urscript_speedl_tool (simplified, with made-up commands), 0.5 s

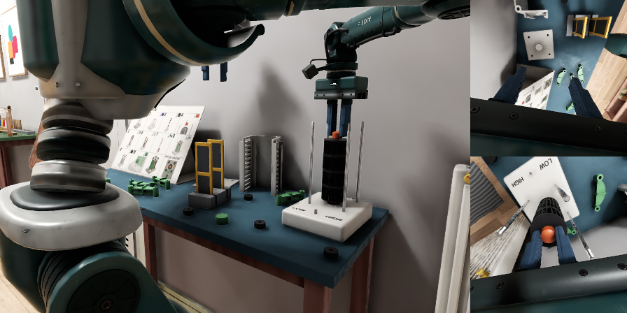R 240 67 696, 0 100 0, -56 0 83, 22. L -63 -78 962, 0 100 0, -66 0 -76, 66. Base. Camera 285, 0 18 98, 100 0 0

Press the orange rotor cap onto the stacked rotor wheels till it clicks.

right: speedl(in_tool([0.000, 0.000, 0.025, 0.00, 0.00, 0.00]), a=5)
right: rq_move(255)
left: speedl(in_tool([0.000, 0.000, 0.000, 0.00, 0.00, 0.00]), a=5)
left: rq_move(101)
set_base([0.000, 0.000, 0.000])
